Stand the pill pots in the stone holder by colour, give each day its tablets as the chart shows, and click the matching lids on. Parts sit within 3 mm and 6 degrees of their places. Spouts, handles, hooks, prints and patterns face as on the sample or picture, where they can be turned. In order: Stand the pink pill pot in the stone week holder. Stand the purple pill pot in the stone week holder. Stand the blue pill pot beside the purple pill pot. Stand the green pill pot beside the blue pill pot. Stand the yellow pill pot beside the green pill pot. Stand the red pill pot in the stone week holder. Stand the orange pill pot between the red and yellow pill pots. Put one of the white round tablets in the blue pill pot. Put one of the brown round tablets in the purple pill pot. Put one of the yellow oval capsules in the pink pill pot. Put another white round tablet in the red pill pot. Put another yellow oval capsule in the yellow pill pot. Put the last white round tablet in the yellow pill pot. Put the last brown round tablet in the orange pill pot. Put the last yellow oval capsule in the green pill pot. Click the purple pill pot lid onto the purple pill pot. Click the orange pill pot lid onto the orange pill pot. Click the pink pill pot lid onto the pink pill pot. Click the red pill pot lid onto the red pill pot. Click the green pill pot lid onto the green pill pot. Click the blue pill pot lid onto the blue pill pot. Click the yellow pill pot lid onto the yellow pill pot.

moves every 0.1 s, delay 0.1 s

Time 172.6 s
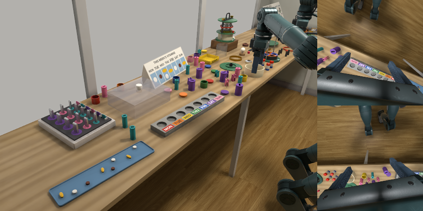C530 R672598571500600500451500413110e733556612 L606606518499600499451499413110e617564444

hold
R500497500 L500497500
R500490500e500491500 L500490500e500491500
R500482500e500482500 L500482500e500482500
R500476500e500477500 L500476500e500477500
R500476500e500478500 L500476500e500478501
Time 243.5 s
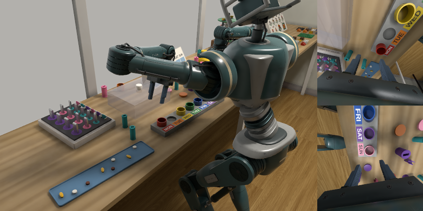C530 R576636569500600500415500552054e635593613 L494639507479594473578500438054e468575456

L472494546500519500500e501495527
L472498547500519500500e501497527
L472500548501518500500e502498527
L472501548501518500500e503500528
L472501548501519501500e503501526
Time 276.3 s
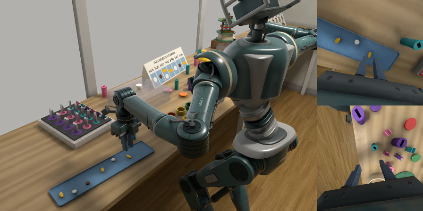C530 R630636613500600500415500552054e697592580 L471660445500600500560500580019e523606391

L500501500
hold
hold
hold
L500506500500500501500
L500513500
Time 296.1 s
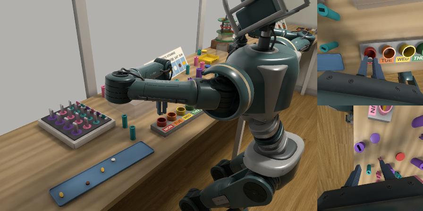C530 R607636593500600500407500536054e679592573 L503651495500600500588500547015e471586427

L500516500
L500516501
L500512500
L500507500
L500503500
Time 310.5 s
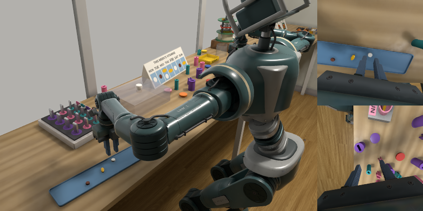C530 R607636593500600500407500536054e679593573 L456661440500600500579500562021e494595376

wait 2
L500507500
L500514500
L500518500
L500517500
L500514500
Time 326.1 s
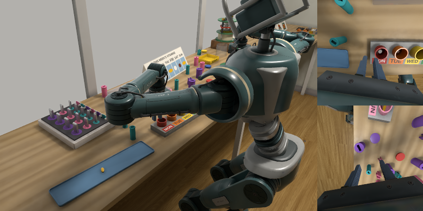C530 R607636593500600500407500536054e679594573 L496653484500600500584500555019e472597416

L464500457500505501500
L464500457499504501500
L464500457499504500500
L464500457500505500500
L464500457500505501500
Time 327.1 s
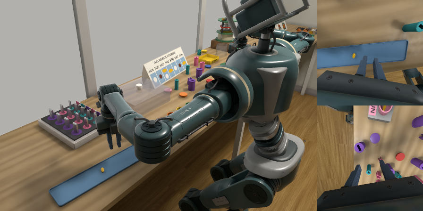C530 R607636593500600500407500536054e679594573 L458654438500600500592500539019e496596374

L477514472500504501500
L488514485
L495511494
L497506498500501500500
hold
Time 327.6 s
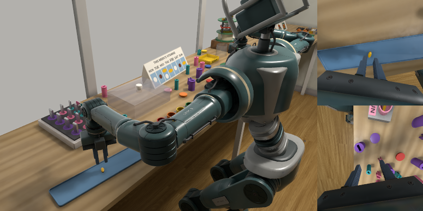C530 R607636593500600500407500536054e679594573 L449660427500600500594500535019e500595371

hold
L500500500
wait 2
L500507500
L500514500
L501518501
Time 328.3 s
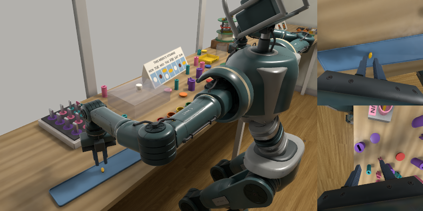C530 R607636593500600500407500536054e679594573 L449663427500600500594500534019e499595372

L501517501
L500513500
L500509500
hold
L500501500
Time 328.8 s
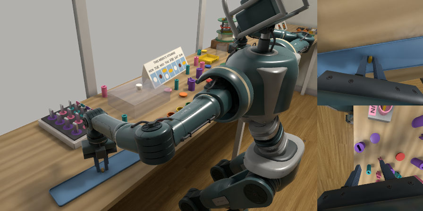C530 R607636593500600500407500536054e679594573 L449670427500600500594500534019e498595373

hold
hold
L500500500500500500489
hold
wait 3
L500500500500500500497
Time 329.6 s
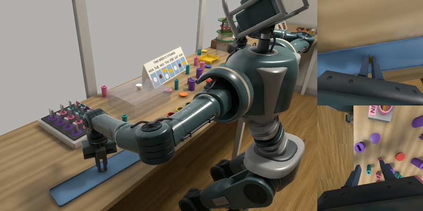C530 R607636593500600500407500536054e679594573 L449670427500600500594500534010e498595373

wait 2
L501487501500502500500
L502474502500504500500
L508463509500507501500
L516460518500510500500
L524466527499511500500
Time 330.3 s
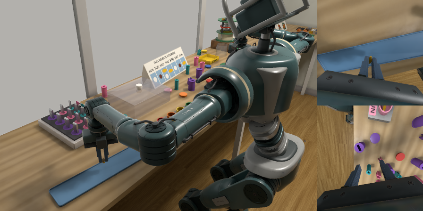C530 R607636593500600500407500536054e679594573 L451658430499600500596500527010e499595372

L530476534499512500500
L533486538500512500500
L534492539500512499500
L535497540500511499500
Re500501500 L535500540500511500500e478499524
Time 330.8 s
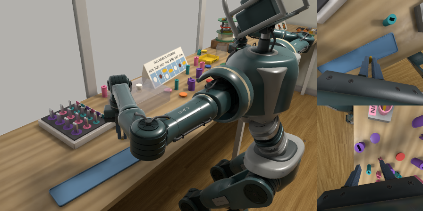C530 R607636593500600500407500536054e679594573 L468648449500600500600500505010e494596376

L535501540500512500500e475498529
L535500540501512499500e475498534
Re500501500 L535501540500511499500e475500539
L535500540500511500500e475501544
Re500503500 L535500540500512500500e478500549
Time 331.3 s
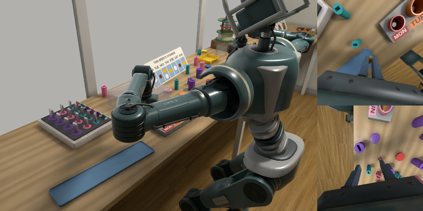C530 R607636593500600500407500536054e679594573 L487648471499600499599501484010e480595393

L535500540501512499500
L534500540501511499500
L535500540500511500500
L535500540500512500500
L534500541501512499500e499498559
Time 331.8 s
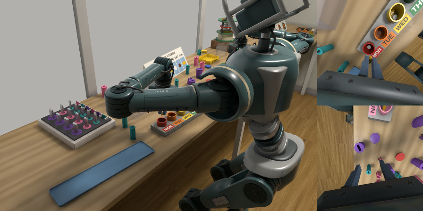C530 R607636593500600500407500536054e678595573 L505648492499600499593501463010e471596423

L535500541501511499500
L535499540501511500500
L535500540500512500500
L534501540500512500500
L535502540501512500500
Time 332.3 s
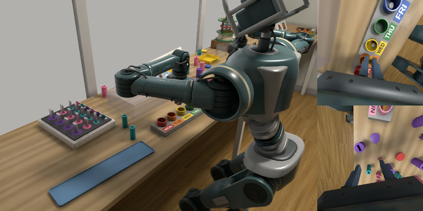C530 R607636593500600500407500536054e678595573 L524648514499600499583500444010e473595455

L533503538501511499500
L525505529500508499500
L515507518500504500500
L507505508501502500500
L503503504
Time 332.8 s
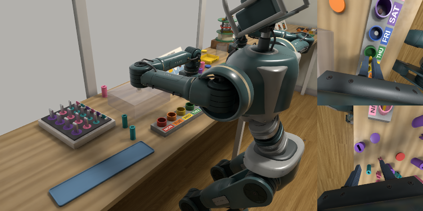C530 R607636593500600500407500536054e678595573 L537650530500600499574500432010e484597476

Re501495499 L501501502e499501501
Le500497501
Re500499499
hold
hold
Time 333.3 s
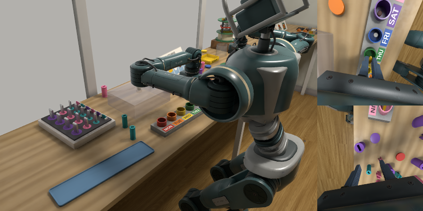C530 R607636594500600500407500536054e679595573 L538651531500600500573500432010e484596477

hold
hold
hold
L500506500
L501512500
L501516500
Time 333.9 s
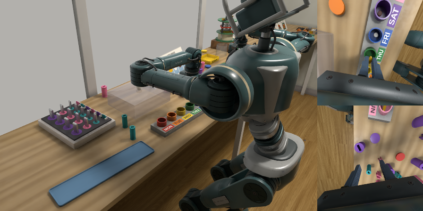C530 R607636593500600500407500536054e679594573 L537652530500600500573500432010e484596477

L501516500
L500512500
L500508500
hold
hold
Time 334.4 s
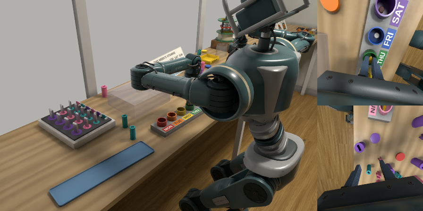C530 R607636593500600500407500536054e679594573 L538659530500600500573500432010e484600477

hold
L500500500500500500511
hold
hold
hold
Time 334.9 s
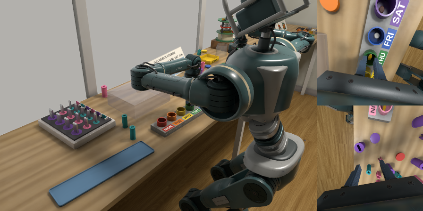C530 R607636593500600500407500536054e679594573 L538659530500600500573500432021e484600477

hold
hold
hold
R494508495500504500503 L500486500
R486516489500508500500 L499472498
R479525483500512500500 L493460491
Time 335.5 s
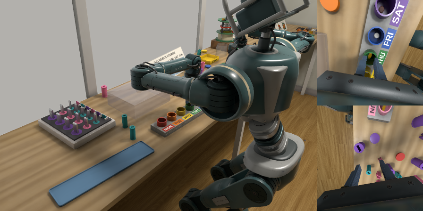C530 R606638593500600500408500538055e678594573 L538657530500600500573500432021e484599477

R475531479500514500500 L487455483
R476536479501516500500 L479460473
R480537483501516500500 L473470465
R488530490500512500500 L469481460
R495520496500507500500 L467489458
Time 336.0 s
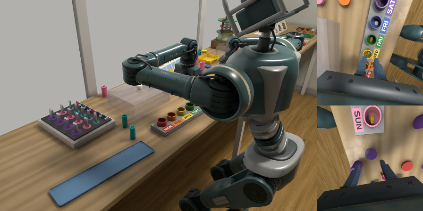C530 R595654583500600500421500561057e670596580 L529637519500600501573500432021e477589465

R499511499500504501500 L466495456
R499505499 L466499456
R500502500 L466501456
L466501456
L466500455500500501500
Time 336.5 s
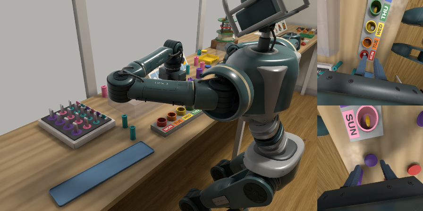C530 R594661581500600500425500566057e668597581 L512633496500600501574500432021e470590434

L466500456
L466500456
L466500456
L466500456
L466500457
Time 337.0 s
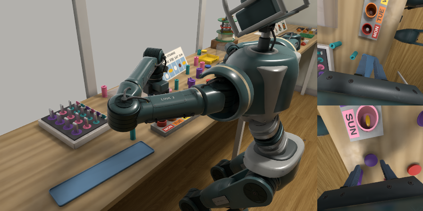C530 R594661582500600500425500566057e669596581 L493633472500600501573501432021e477593399

L466500457
L465500456
L466500457
L466500457e526502474
L466500457e522502480
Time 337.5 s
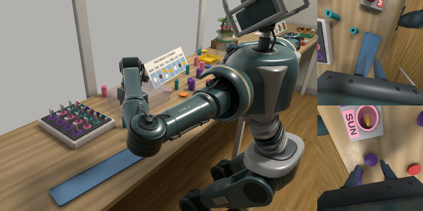C530 R594661582500600500425500566057e669596581 L475633448500600501574500432021e494594376

L465501456e520502483
L465502456e517501487
L467504458
L474506468
L483507479
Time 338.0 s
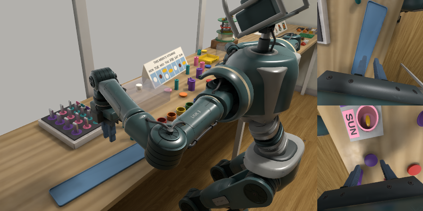C530 R594661582500600500425500566057e669597581 L457634425501600501574500432021e505594368

L492505490
L497502497499500501500
hold
hold
hold
